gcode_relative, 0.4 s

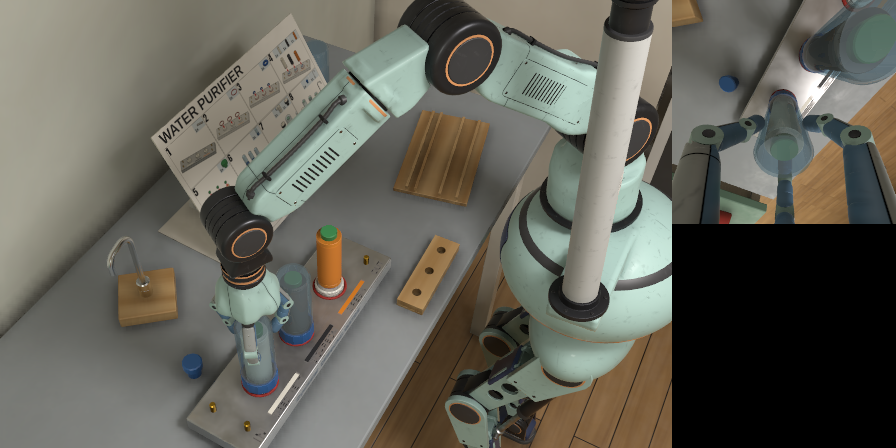R 316 498 163, -1 -1 -100, -100 -4 1, 51, tips 0 -33 147, 28 16 147, -30 19 147. Base. Camera -134 1033 1189, 33 -57 -75, -87 -50 0

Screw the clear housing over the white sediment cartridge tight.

G91 G1 X0.3 Y-0.4 Z-0.3 A0.0 B-0.7 C-46.8 S36.5
